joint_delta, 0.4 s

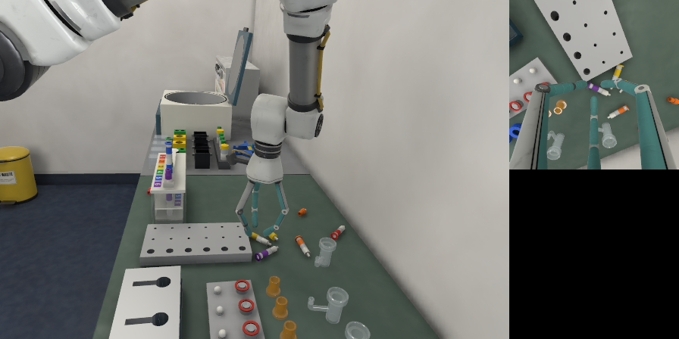R joints 12 123 -74 108 -50 28 -154, 203 -605 82, 5 2 -100, 51 -86 1, 32, tips 0 -23 199, 19 11 199, -19 11 199. Torso joints 401. Base. Camera -460 -444 541, 89 -19 -40, -18 -98 8

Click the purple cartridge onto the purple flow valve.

R402484524509416390578499t500500500i500500500m500500501 B500500500
